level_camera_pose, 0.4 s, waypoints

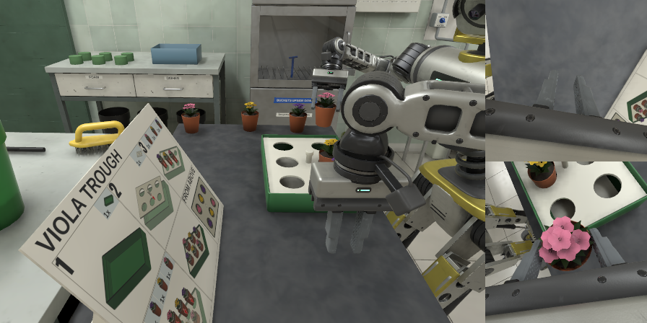R 272 322 979, -18 77 -61, -96 0 28, 67. L 149 316 341, 0 100 0, -100 0 0, 25. Base. Camera 466, 0 47 88, 100 -1 0
R568580495482577439404500528067 L537579335500600500400500500025 B500500500

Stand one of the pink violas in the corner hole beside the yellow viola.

R562584470504577436400500494065
